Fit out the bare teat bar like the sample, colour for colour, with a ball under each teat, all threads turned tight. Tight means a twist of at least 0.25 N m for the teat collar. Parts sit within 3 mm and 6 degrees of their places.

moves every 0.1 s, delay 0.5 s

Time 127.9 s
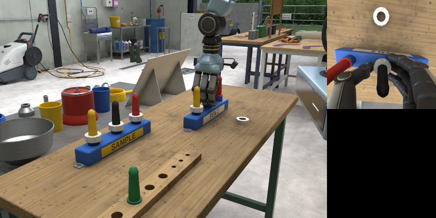C518 R541582548500600500436500424040t500470675i530525677m500534678r470525677e587412515

R499501499500562500500i500501500
R499501499500562500500m500491498
R499501499500562500500t500507498
R499501499500562499500
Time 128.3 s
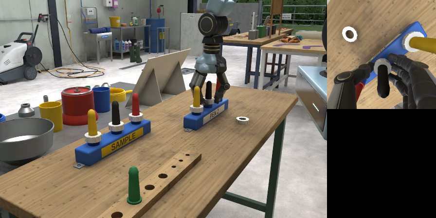C518 R541582547500600500400500499040t500470675i530525677m500534678r470525677e578410508

R499501500500562499500t500508498
R499501500500561499500i500499500m500490498r500499500
R499501500500560500500
R500501500500559500500
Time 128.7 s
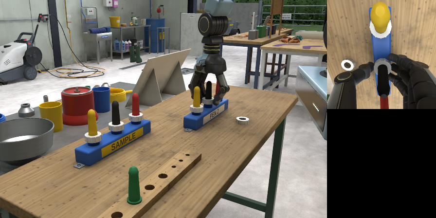C518 R540582546499600500435500576041t500470675i530525677m500534678r470525677e569410501

R500501501500558500500
R500501501500558499500
R501501501500558499500
R501501500501557499500
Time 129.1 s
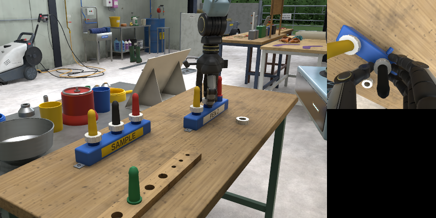C518 R540582546500600500517500599041t500470675i530525677m500534678r470525677e559412494

R501501500501555499500
R501501500500554500500
R502501500500553500500
R502501500500552499500
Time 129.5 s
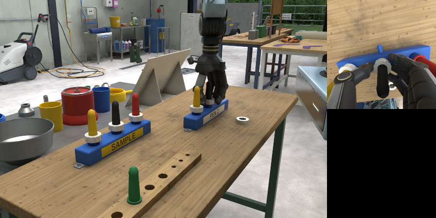C518 R539582547500600500584501554041t500470676i530525677m500533678r470525677e549414487

R502501500500551499500
R502501499500550500500
R502501499500549500500t500508498i500501500r500501500
R502501499500545499500m500492499
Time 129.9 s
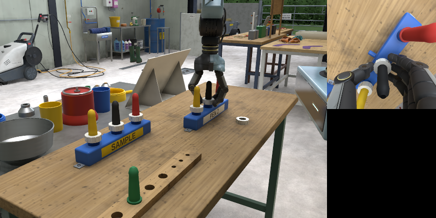C518 R539582547499600500598501480041t500469676i530525677m500533678r470525677e539419480

R502501499500538499500
R502501499500524500500
R502501499500510500500m500491498
hold
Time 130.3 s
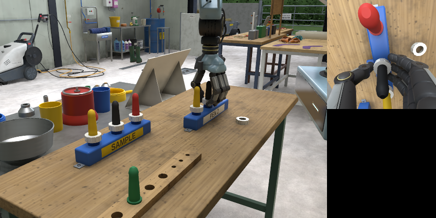C518 R539582547499600500561501421041t500469676i530525677m500533678r470525677e530425474

hold
R501501498t500505499m500494499
R501501498499498500500t500501500m500499500
R501501498499497500500t500499500m500501500
